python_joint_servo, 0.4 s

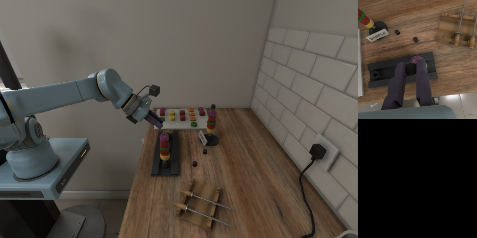R joints 67 59 102 115 101 -69 82, 605 -73 202, 74 0 -67, 0 -100 0, 17. Torso joints 497. Camera 669 -560 503, 0 87 -50, 100 0 1
arm.servo_j([1.171, 1.025, 1.782, 1.999, 1.759, -1.209, 1.427])
arm.gripper.move(0.017)
torso.move(0.497)

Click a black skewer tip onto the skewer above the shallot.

arm.servo_j([1.140, 1.056, 1.751, 1.982, 1.718, -1.210, 1.432])
arm.gripper.move(0.000)
